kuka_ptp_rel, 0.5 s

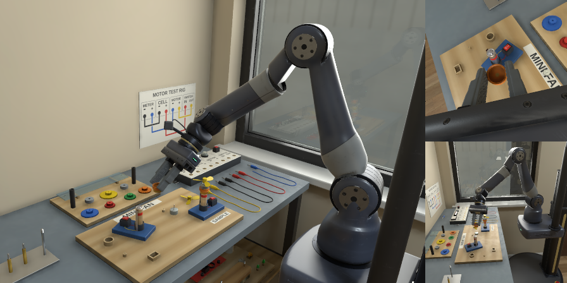R joints -12 31 96 61 48 75, 504 239 142, 18 70 -69, 97 -25 -1, 29. Torso joints 463. Base. Camera -148 860 586, 57 -75 -33, -78 -62 6

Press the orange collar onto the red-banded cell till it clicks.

PTP_REL {A1 -8.23, A2 -4.53, A3 10.22, A4 14.43, A5 -19.75, A6 2.22}
GRIP(0.0)
